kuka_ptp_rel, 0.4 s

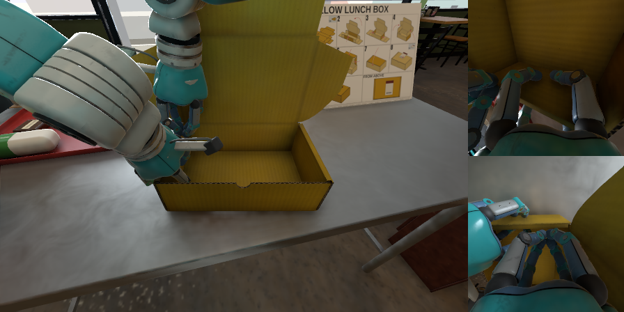R joints 80 6 -78 68 -105 71 -58, 455 99 95, 10 18 -98, 72 -69 -5, 2, tips 0 -7 124, 8 0 124, 0 8 123, -8 0 124. L joints 75 36 -102 117 -143 75 -22, 405 117 37, 47 1 -88, -61 -72 -33, 21, tips 0 18 122, 17 0 121, 0 -17 121, -17 0 122. Torso joints 490. Base. Head 0 42. Camera 160 0 290, 74 0 -67, 0 -100 0

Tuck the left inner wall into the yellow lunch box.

R: PTP_REL {A1 -0.18, A2 6.96, A3 0.97, A4 10.17, A5 -0.14, A6 0.46, A7 3.22}
R: GRIP(11.3)
R: SET_thumb({thumb_x 0.0, thumb_y -2.9, thumb_z 0.1})
R: SET_index({index_x 4.1, index_y 0.0, index_z 0.6})
R: SET_middle({middle_x 0.0, middle_y 3.7, middle_z 0.1})
R: SET_ring({ring_x -4.2, ring_y 0.0, ring_z 0.3})
L: PTP_REL {A1 0.47, A2 -0.05, A3 0.37, A4 0.43, A5 0.67, A6 0.53, A7 -0.02}
L: GRIP(19.8)
L: SET_index({index_x -1.2, index_y 0.0, index_z 0.1})
L: SET_middle({middle_x 0.0, middle_y 1.0, middle_z 1.0})
L: SET_ring({ring_x 0.5, ring_y 0.0, ring_z 0.5})
